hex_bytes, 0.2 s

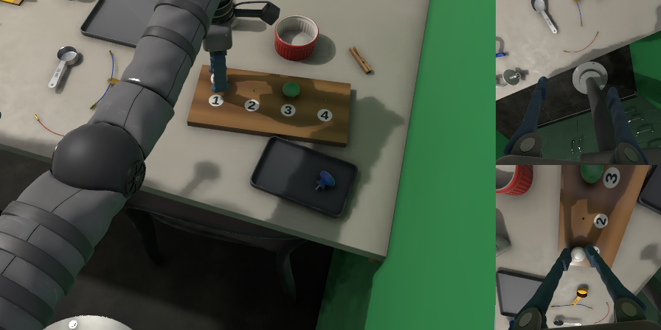R -52 664 553, 0 100 0, 15 0 -99, 31. L -405 512 405, 0 100 0, 64 0 -77, 124. Camera 710, 0 88 48, 100 0 0

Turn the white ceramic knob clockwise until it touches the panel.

7F87F78017FD800A8DCAC800800800800800800000
